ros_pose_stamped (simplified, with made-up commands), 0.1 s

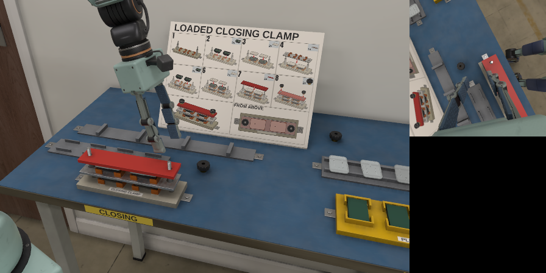R 445 13 117, 4 -29 -96, -99 -15 0, 52. Base. Camera -45 -455 549, 68 50 -54, 59 -81 0
pose: {position: {x: 0.4455, y: 0.0127, z: 0.1169}, orientation: {x: 0.751, y: -0.644, z: 0.111, w: 0.096}}
gripper: {position: 0.0522}
base: {forward: 0.0000, left: 0.0000, turn_left: 0.000}

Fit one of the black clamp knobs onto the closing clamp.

pose: {position: {x: 0.4883, y: -0.0168, z: 0.1019}, orientation: {x: 0.726, y: -0.685, z: 0.043, w: 0.040}}
base: {forward: 0.0001, left: -0.0001, turn_left: 0.000}
